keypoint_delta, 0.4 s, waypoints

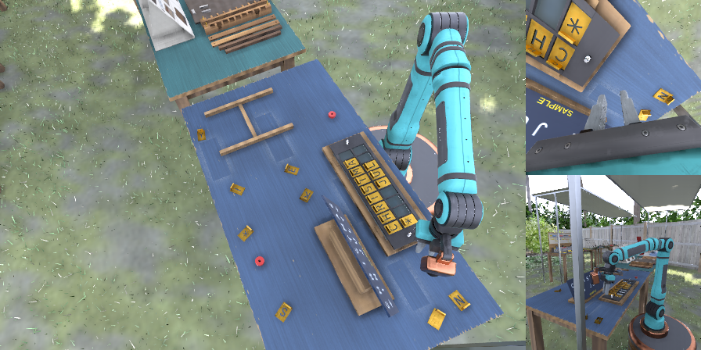R 380 972 263, -5 99 -15, 96 0 -29, 24. Base. Camera 1918, -9 87 49, 99 10 0

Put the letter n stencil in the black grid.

R573508384515504547491503508 B500500500
